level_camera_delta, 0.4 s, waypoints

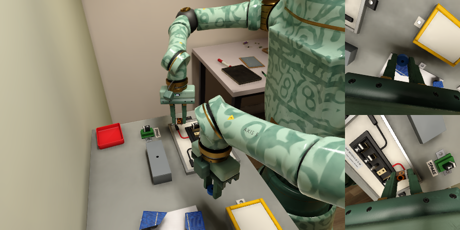R -7 489 667, 0 100 -8, -100 1 8, 24. L 68 483 371, 0 100 0, 52 0 -86, 25. Base. Camera 576, -3 57 82, 100 6 0

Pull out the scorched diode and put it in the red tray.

R398504507485556507490 L501499500500500500491 B500500500
